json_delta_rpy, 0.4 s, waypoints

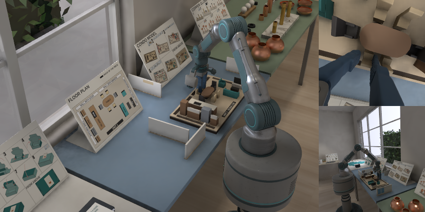R 500 -340 42, 0 1 -100, -2 100 1, 30. Base. Camera -412 1600 1463, 42 -69 -58, -86 -51 -1

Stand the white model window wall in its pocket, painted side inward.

{"arm": {"position": {"x": -6.6, "y": -18.6, "z": 122.9}}}
